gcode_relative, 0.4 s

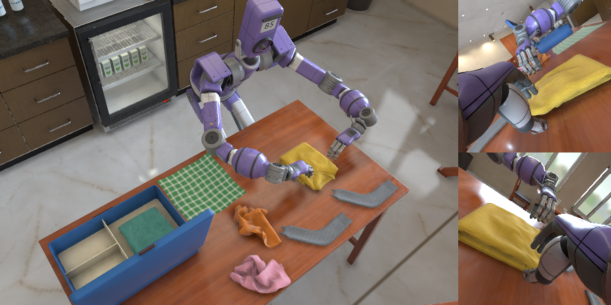R 623 -104 57, 3 34 -94, 9 93 34, 41, tips 15 19 124, 21 75 125, 4 75 126, -13 76 122. L 624 111 57, 4 -44 -90, -8 90 -44, 51, tips 15 -14 125, 21 -80 125, 4 -80 126, -13 -81 121. Base. Camera 1261 -1038 1486, -49 41 -77, 61 79 3

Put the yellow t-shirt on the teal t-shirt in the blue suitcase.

T1 G91 G1 X-1.7 Y1.3 Z-1.2 A-0.7 B0.2 C0.6 S41.7
T2 G91 G1 X-1.0 Y-4.7 Z-1.2 A0.8 B0.0 C0.0 S51.6
